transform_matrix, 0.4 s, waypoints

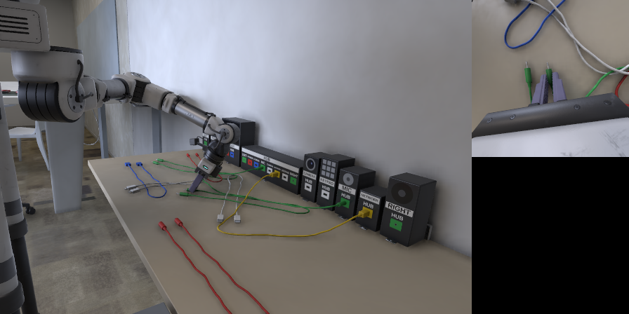R 621 75 17, -38 33 -86, 66 75 0, 10. Base. Camera 211 -796 380, 53 81 -25, 84 -54 4
matrix: -0.647 0.661 -0.379 0.621 0.573 0.750 0.331 0.075 0.503 -0.003 -0.864 0.017; gripper: 0.010
base: 0.000 0.000 0.000

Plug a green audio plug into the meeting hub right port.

matrix: -0.811 0.338 -0.478 0.632 0.295 0.941 0.165 0.062 0.505 -0.007 -0.863 0.091; gripper: 0.000
